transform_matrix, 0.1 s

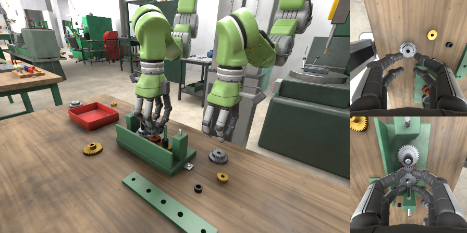R 508 -6 934, 0 0 -100, -100 1 0, 10, tips 19 -12 146, 18 13 146, -18 12 145, -18 -12 145. L 424 164 930, 0 0 -100, 100 -5 0, 22, tips 19 19 146, 18 -19 146, -18 -19 146, -18 19 146. Base. Camera 832 311 1176, -72 -54 -44, -61 79 3
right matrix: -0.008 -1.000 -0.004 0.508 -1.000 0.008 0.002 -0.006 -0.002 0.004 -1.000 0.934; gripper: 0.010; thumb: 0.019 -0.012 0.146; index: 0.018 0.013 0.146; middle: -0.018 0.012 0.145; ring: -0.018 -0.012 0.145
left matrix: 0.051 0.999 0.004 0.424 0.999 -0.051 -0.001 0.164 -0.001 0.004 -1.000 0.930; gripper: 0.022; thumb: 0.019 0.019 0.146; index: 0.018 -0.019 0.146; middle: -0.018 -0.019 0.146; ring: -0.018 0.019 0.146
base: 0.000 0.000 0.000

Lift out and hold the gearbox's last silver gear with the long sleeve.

right matrix: -0.008 -1.000 -0.005 0.507 -1.000 0.008 0.001 -0.008 -0.001 0.005 -1.000 0.974; gripper: 0.000; thumb: 0.018 0.004 0.139; index: 0.018 -0.011 0.134; middle: -0.018 -0.011 0.134; ring: -0.018 0.010 0.134
left matrix: 0.047 0.999 0.002 0.429 0.999 -0.047 -0.001 0.151 -0.001 0.002 -1.000 0.950; index: 0.018 -0.020 0.146
